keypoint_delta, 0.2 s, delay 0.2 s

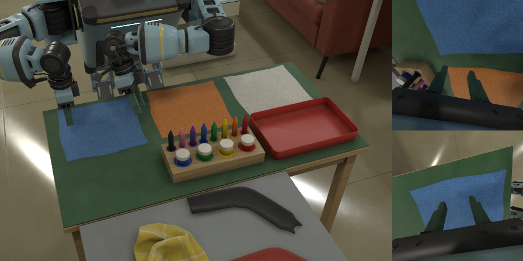R -378 900 1072, 0 100 0, -34 0 94, 46. L -164 888 1104, 31 92 -24, 9 22 97, 41. Base. Camera 1731, 1 67 75, 100 -1 0

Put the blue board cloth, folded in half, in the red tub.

R500500500 L498497499450509538479520528 B500500500
